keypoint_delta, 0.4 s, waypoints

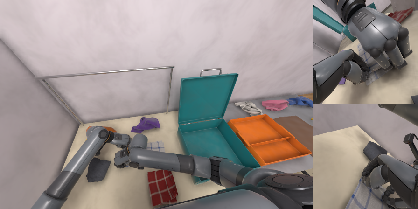R -183 666 179, -1 100 0, -98 -1 -18, 0, tips 17 42 121, 24 57 124, 6 57 124, -13 54 121. L -193 666 278, 5 100 2, -98 6 -18, 0, tips 17 -43 121, 24 -56 124, 6 -55 123, -13 -53 121. Base. Head -10 45. Camera 682, 0 71 71, 100 0 0

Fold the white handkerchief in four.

R500501500t501506498i500495498m500498499r500500500 L513498503474499495474503495t500505501i500499500m500498501r500497500 B500500500
